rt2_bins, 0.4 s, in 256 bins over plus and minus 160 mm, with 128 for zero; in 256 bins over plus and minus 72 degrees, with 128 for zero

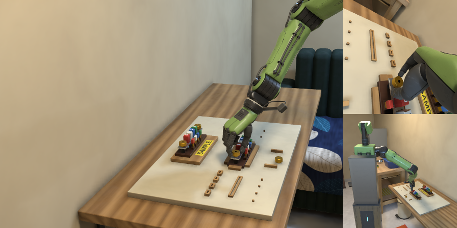R 275 -494 890, 2 -14 -99, 99 -15 4, 18, tips 15 24 125, 15 69 125, 7 43 73, -10 40 66. Base. Camera 1256 348 1491, -61 -71 -34, -75 66 -5

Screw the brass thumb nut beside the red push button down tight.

0 128 128 128 125 128 134 212 128 130 128 128 126 128 128 128 128 128 128 128 128 128 128
